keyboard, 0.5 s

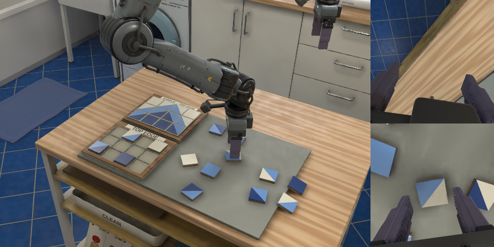R 144 795 973, 0 100 0, 1 0 100, 60. L 442 596 1292, 0 100 0, -4 0 -100, 94. Base. Camera 849, 0 59 81, 100 0 0

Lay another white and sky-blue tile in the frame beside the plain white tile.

R> d1 f13
